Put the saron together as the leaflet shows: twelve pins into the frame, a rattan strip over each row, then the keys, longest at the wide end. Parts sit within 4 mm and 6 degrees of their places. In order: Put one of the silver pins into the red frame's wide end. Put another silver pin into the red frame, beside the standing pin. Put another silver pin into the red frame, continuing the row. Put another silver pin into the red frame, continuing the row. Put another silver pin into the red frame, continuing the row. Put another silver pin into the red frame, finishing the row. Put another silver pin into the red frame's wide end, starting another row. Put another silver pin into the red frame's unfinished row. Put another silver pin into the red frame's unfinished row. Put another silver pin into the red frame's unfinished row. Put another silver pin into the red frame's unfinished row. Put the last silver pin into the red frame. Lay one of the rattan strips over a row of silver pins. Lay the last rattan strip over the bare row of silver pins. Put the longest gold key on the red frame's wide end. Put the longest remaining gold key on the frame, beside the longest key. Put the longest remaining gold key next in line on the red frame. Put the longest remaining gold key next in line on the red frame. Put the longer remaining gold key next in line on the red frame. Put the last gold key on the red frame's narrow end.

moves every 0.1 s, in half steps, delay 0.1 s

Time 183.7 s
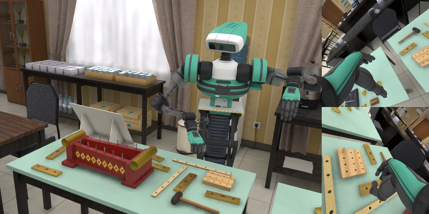C517 R558683614501600495534495406007t517531606i518563608m507543574r490540566l479539560e505640711 L655609593500600500544500590096t515512623i521394624m504394625r487393622l472396602e724587670

R603522472500488500500
R603524472499488498500
R602524473499488498500
R595524475500488500500
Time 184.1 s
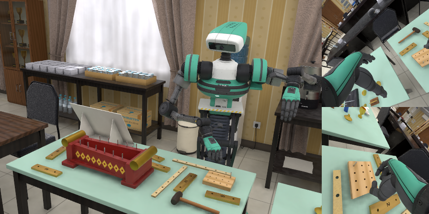C517 R580688608501600496542496409007t517531606i518563608m507543574r490540566l479539560e520646700 L655609593500600500544500590096t515512623i521394624m504394625r487393622l472396602e724587670

R584524480500490500500
R555528486497494499500
R526530493
R506520498499500498500
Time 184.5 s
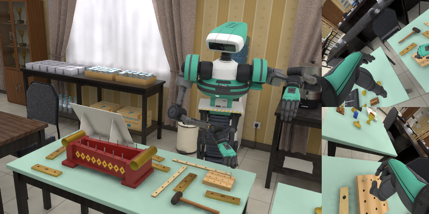C517 R598694604501600496549496413007t517531606i518563608m507543574r490540566l479539560e532648692 L655610593500600500544500590096t515512623i521394624m504394625r487393622l472396602e724587670

hold
hold
hold
R504512502
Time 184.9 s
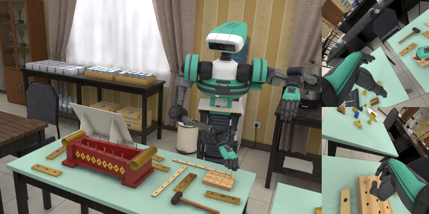C517 R599697604502600496549495413007t517531606i518563608m507543574r490540566l479539560e533648692 L655609593500600500544500590096t515512623i521394624m504394625r487393622l472396602e724587670

R508526505
R509532506
R503532505
R501530502
